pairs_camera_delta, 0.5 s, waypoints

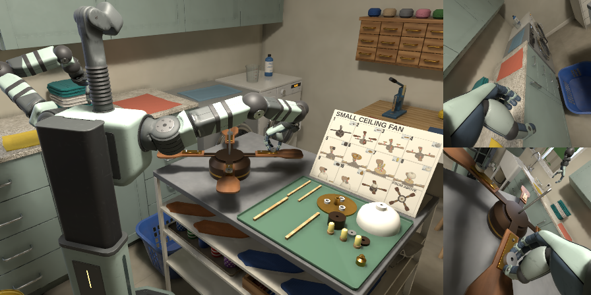R 217 3 1406, 2 91 42, -95 -11 30, 20, tips 12 20 105, 18 53 105, 3 52 105, -11 47 102. L -587 -216 1513, 1 91 42, -12 42 -90, 48, tips 13 -9 104, 17 -70 106, 4 -70 105, -10 -71 103. Base. Camera 712, -1 -91 -42

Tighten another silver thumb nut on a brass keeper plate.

R: position x=-1 y=+0 z=+0 rotation rx=+1.2 ry=+55.3 rz=+25.8 grip=-15 thumb thumb_x=+2 thumb_y=+8 thumb_z=-2 index index_x=-1 index_y=-6 index_z=-1 middle middle_x=+0 middle_y=-2 middle_z=-1 ring ring_x=+0 ring_y=+1 ring_z=+0 | L: position x=+0 y=+0 z=+0 grip=+1 thumb thumb_x=+0 thumb_y=+0 thumb_z=+0 index index_x=+1 index_y=+0 index_z=-1 middle middle_x=+0 middle_y=-1 middle_z=+1 ring ring_x=+0 ring_y=+0 ring_z=+0 | base forward=+0 left=+0 turn_left=+0.0
